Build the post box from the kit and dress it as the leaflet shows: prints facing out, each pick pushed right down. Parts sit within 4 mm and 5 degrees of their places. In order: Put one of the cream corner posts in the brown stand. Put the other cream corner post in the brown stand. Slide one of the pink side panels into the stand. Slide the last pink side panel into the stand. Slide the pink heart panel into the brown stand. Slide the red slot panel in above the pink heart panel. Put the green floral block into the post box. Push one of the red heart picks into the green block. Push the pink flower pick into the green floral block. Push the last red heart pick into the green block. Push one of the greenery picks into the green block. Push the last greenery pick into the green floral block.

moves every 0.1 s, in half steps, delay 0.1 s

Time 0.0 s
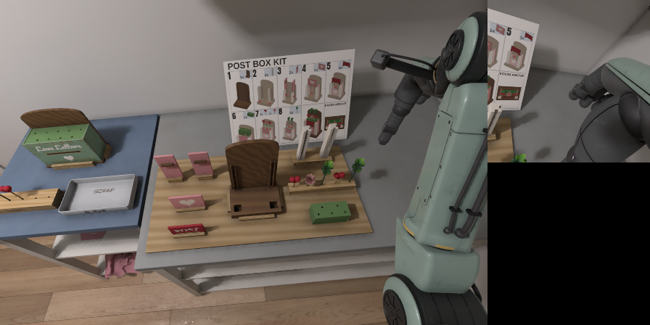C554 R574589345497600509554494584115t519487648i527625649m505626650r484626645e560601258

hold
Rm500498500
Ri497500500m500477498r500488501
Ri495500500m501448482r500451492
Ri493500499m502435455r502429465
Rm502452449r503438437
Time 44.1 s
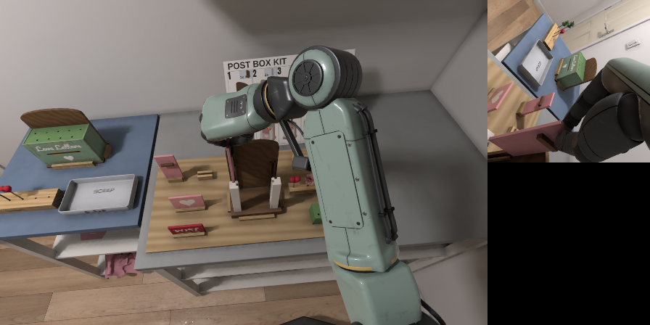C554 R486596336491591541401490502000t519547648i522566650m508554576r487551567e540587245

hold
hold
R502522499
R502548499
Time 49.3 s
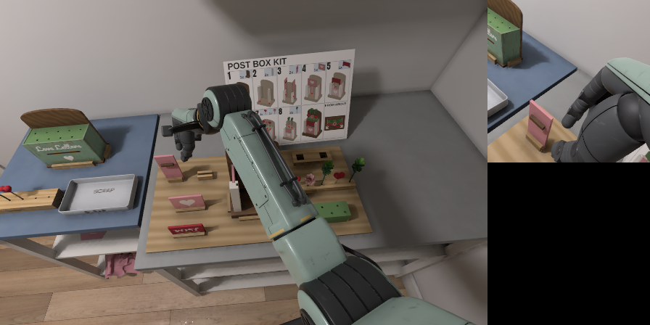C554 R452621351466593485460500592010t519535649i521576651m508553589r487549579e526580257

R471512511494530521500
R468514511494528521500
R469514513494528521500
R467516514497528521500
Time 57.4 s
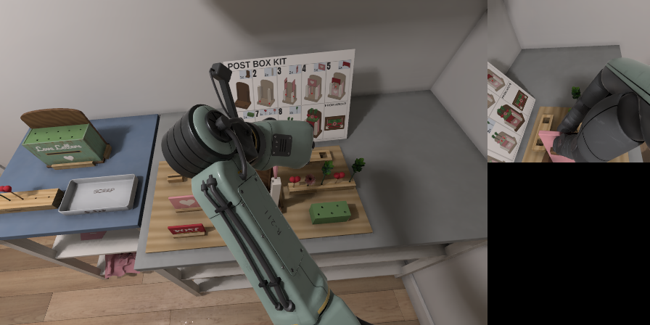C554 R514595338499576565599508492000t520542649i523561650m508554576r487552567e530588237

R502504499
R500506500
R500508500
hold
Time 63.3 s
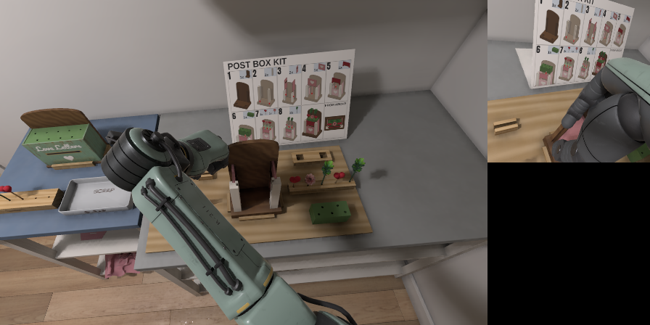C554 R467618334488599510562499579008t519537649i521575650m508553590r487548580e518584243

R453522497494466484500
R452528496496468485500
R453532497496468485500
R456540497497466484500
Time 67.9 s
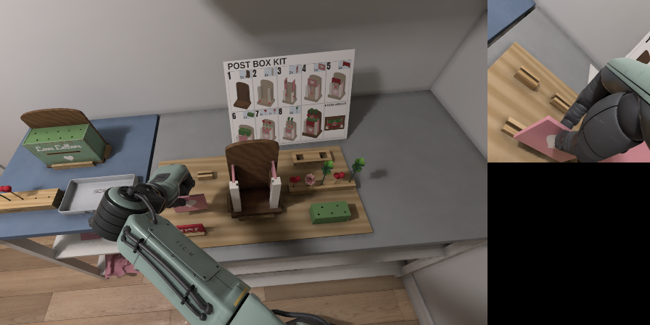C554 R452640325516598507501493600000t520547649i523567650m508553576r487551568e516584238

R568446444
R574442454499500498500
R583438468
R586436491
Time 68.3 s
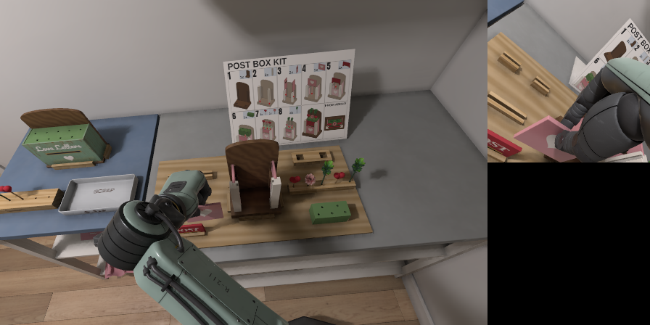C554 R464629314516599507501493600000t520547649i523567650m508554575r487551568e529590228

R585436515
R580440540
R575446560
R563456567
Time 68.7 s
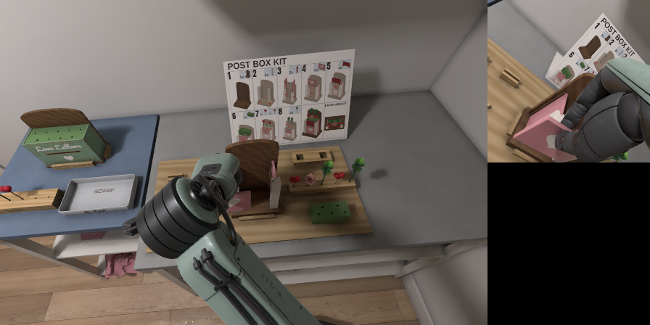C554 R485614315516599507501493600000t520547649i523567650m508554575r487551568e537591225

R550466563502500499500
R536486546
R519506526
R508512509t502509497
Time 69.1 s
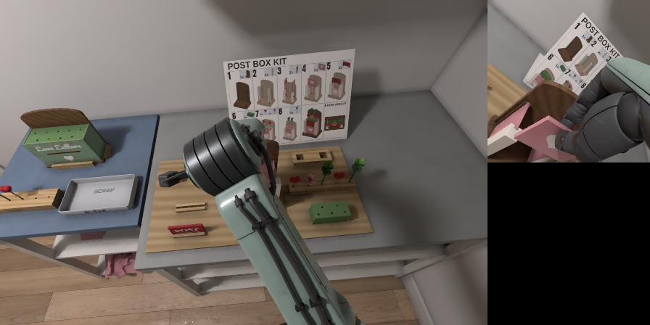C554 R496607328516599506501493600000t520547649i523567650m508554575r487551568e536590231

hold
R500502500
hold
hold
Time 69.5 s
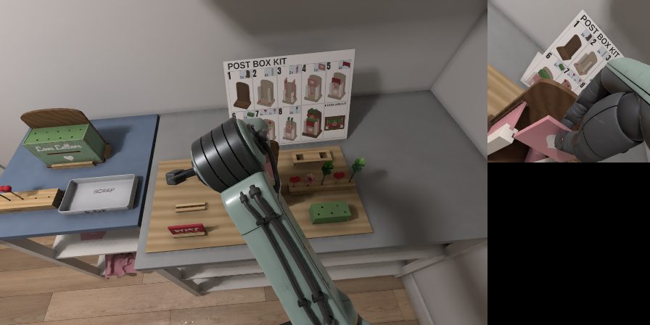C554 R497608329516598507501493600000t520547649i523567650m508554575r487551568e536590231

R500500500502502499500
R499504498503504497500
R499506498504506499500
R499506498504506499500
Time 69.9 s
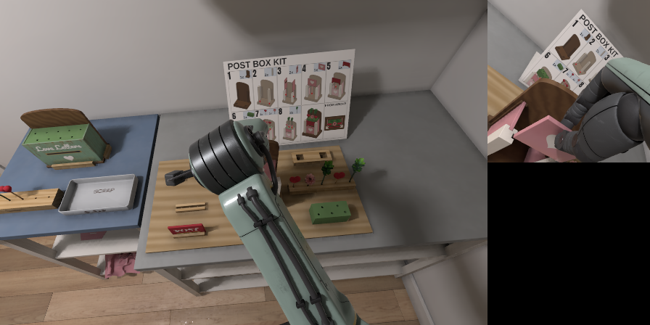C554 R497609330517598508502492600000t520547649i523567650m508554575r487551568e536591231

R500504500503504497500
hold
hold
hold
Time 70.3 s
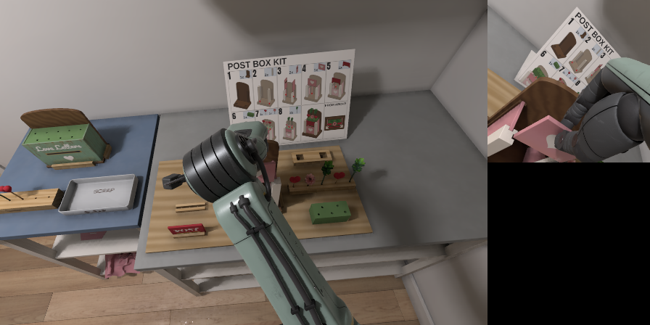C554 R497610330519598509505489599000t520547649i523567650m508554575r487551568e536591230

R500500500
R500502500
R501504502
R503506500
R501506502
R500506500
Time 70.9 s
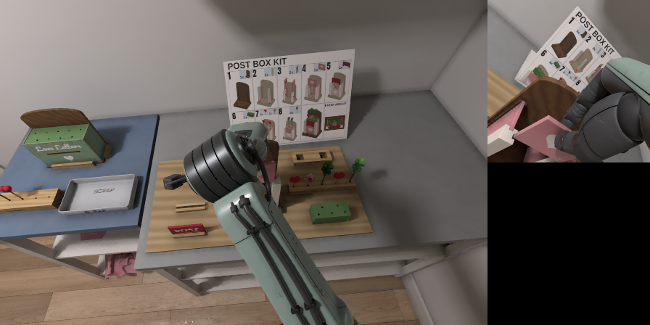C554 R497611330519598509505490599000t520547649i523567650m508554575r487551568e536591230

R499504498
hold
R500500500
hold
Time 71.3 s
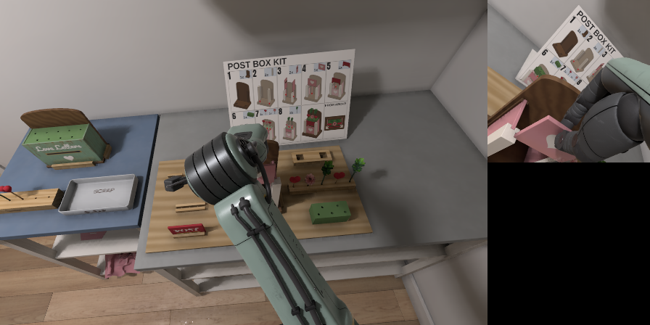C554 R497612330519598509505489599000t520547649i523567650m508554575r487551568e537591230

R500504500
R500522500
R501544502
R501566502t503510497i501491497
R500582500
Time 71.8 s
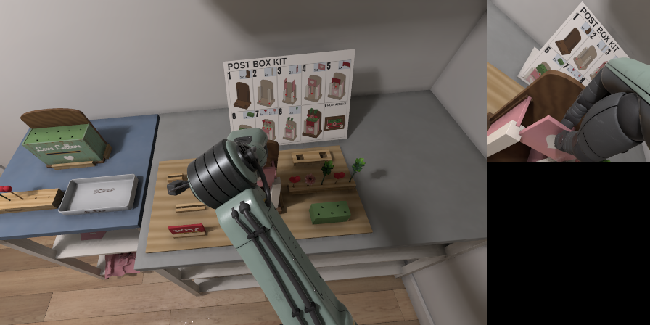C554 R497615330519598509505490599000t520547649i523567650m508554575r487551568e537591228

R500586500
R502586499
R502576499
R499562498
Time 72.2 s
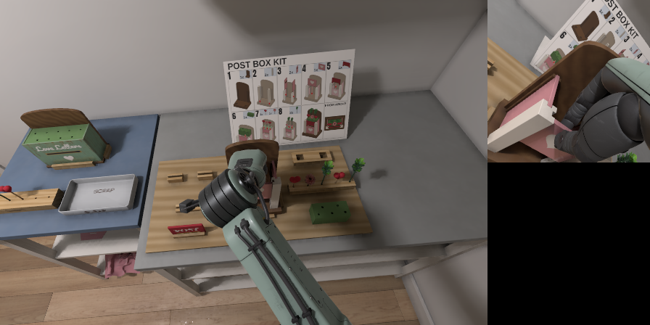C554 R498635330519598509505490599000t520547649i522567650m508554575r487551568e540592225

R499542498
R500526500
R500512500
hold
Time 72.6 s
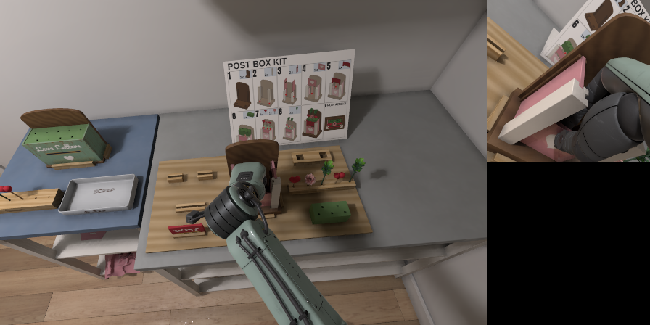C554 R497645330519598509505490599000t520547649i522567650m508554575r487551568e540592224

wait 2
Rt501505499i500495499
R500500500t501500500i500499500
Rt500499500i500501500
hold
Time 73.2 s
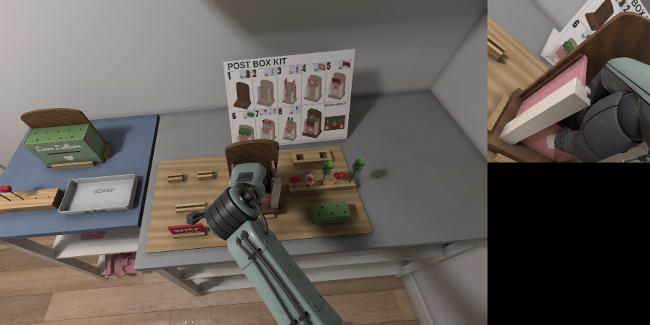C554 R497645330518598510505489599000t520546649i522568651m508554575r487551568e540592224

R501500502t500499500i500501500
Ri500501500
R500498500t501496500i500505500
Rt501496499i500504499
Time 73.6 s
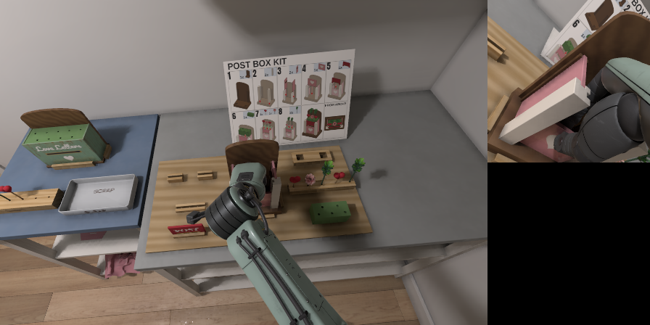C554 R497645330519598509505490599000t520545649i522569650m508554575r487551568e540592224

Rm500500502r500499501
Rt499498500i499500500m500499506r500498506
R500490500m500497507r500497508
R502472499m500499508r500498508
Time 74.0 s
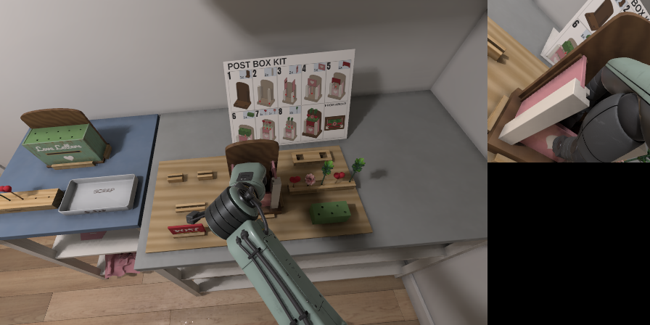C554 R497645330519598509505489599003t520541648i522573650m508553579r487550571e540592224

R502452499r500499506
R500434500m500500503r500500504
R498424501t500497500i500503500m500500503
R497420500499500498500t500496500
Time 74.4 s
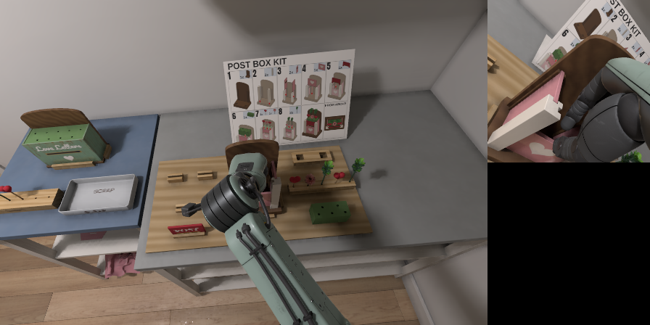C554 R498633330518598510505489599002t520540649i521572650m508552585r487548579e540592225

R486428496499500496500i499503500m500500503
R468446490498500494500i499502500m500501502
R445474481498498491500m500501502
R420506473498498488500
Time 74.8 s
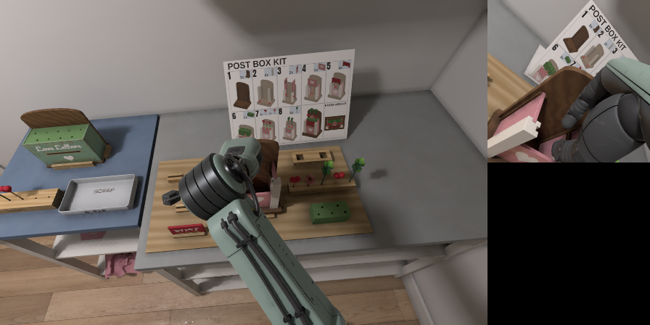C554 R493619328521597509504490599008t520537649i521575650m508552589r487548579e537591228

R408532467497498484500
R407548466499498483500
R411558468497498484500
R416562471498498486500
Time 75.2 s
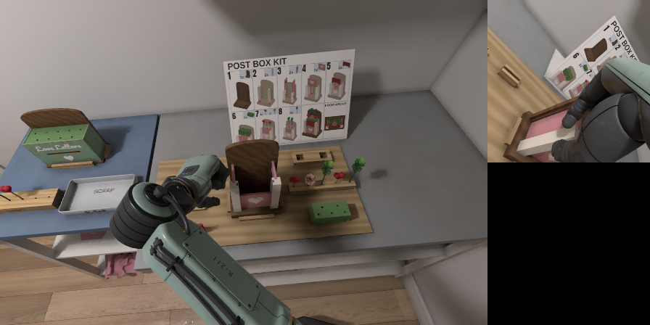C554 R474627321533594509502490599009t520537649i521576650m508553589r487548579e527589232

R422562471498498486500
R431560474498498488500
R440556477498498491500
R455550483499498496500
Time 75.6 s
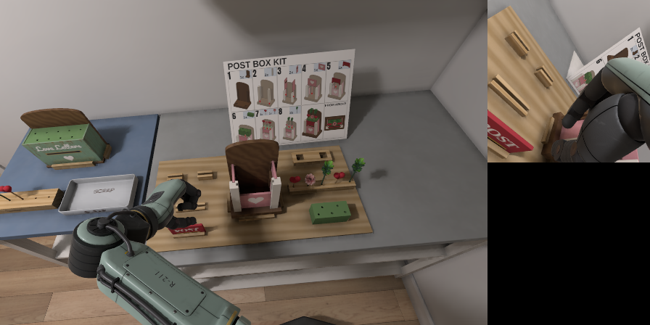C554 R458641315543590508500491600009t520537649i521576650m508553589r487548579e513584235

R470540489499498498500
R486522493
R496506498
hold
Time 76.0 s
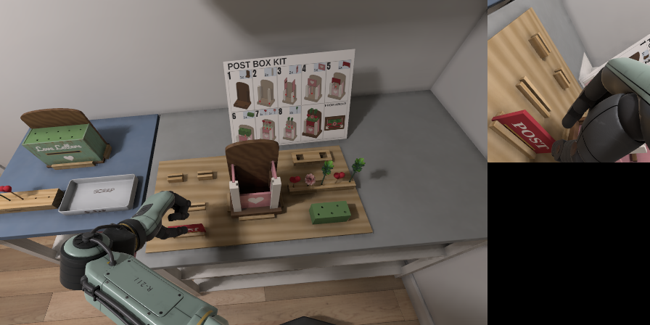C554 R452648313545589508499491600009t520537649i521576650m508553589r487548579e505580237

R503500500500500500500
R500500500
hold
R500504500
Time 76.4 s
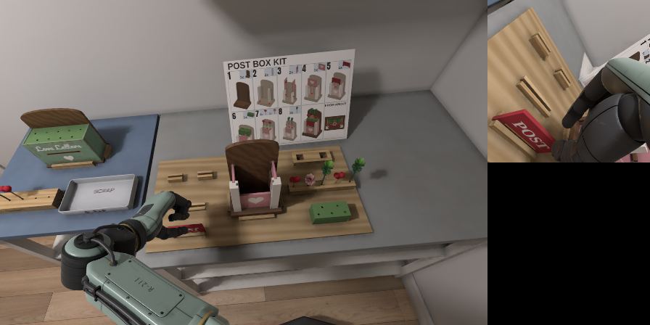C554 R452648313545589508499491600009t520537649i521576650m508553589r487548579e505580237

R500520500
R500536500
R500540500
R498532501
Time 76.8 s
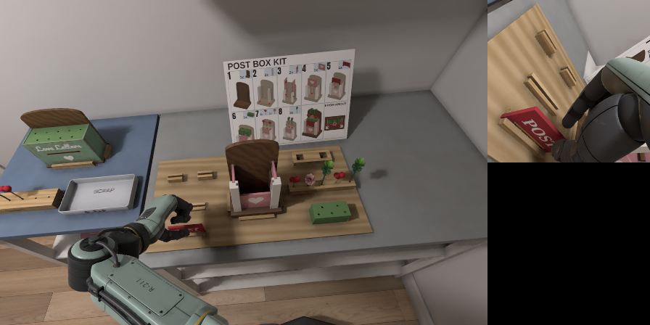C554 R452653312545589508499492600009t520537649i521576650m508553589r487548579e504579238

R498518501
hold
hold
Rt500502500i500498500
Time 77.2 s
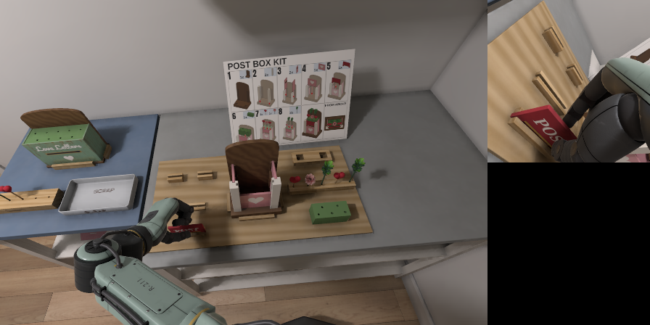C554 R452657313545589508499491600009t520537649i521576650m508553589r487548579e502578239

Rt500505500i501495500
hold
Rt500505500i501495500
Rt500505500i501495500
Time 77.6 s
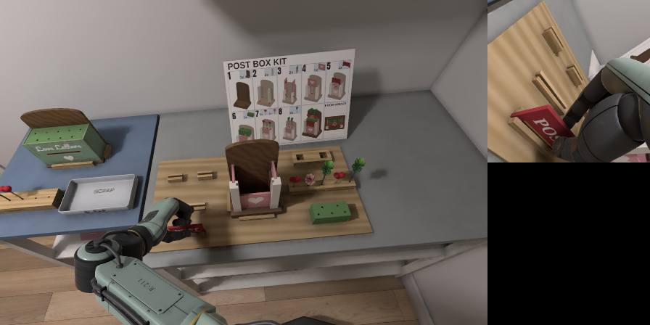C554 R452657313545589508499491600002t520541649i522572650m508553589r487548579e502578239

Ri500495500
Rt499505500i500495500
Rt499505500i500495500
Rt500503499i500497499
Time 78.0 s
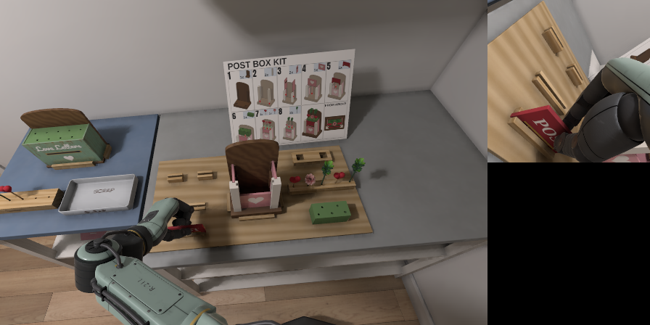C554 R452657313545589508499491600000t519545649i522567651m508553589r487548579e502578239

Rt501506497i501493497m500500497r500500498
Rt502510496i502489495m500499496r500500496
Ri502490496
Rm500500496r500500496
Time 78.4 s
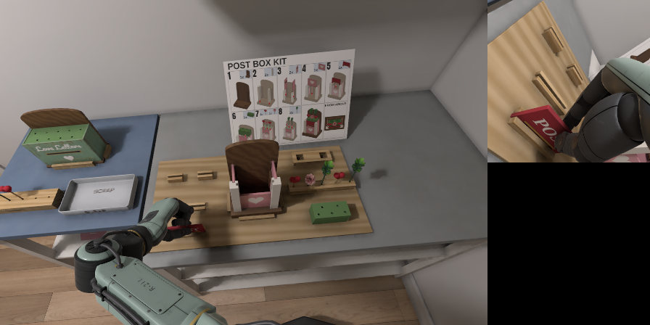C554 R452657313545589508499491600000t520546648i522566650m508552586r487548576e502578239

Rm500500496r500500497
Rm500500496r500500497
Rm500500496r500501497
hold
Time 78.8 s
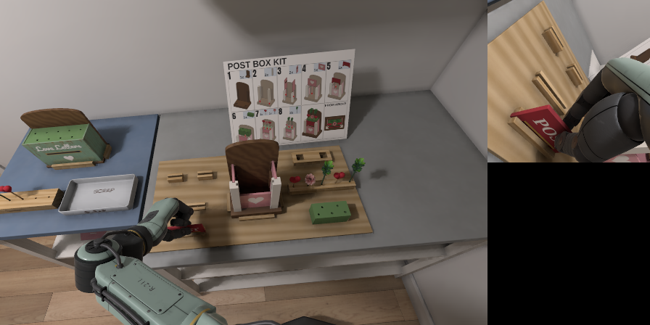C554 R452657313545589508499491600000t520546648i522566650m508552582r487548573e502578239

R500494500m500500496r500501497
R500478500
R504460499m500501497r500501497
R520450493
